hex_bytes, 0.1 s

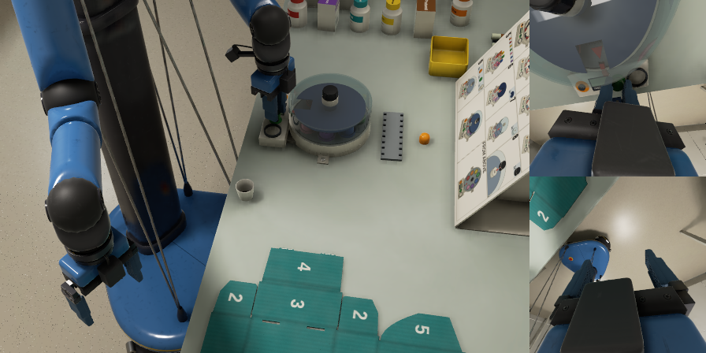R -297 969 624, 0 100 0, -66 0 -75, 94. L -33 1060 1132, 0 100 0, -55 0 -83, 21. Base. Camera 1113, -4 75 66, 100 5 0

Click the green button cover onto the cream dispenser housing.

800800800800800800000800800819800800800E00800800800
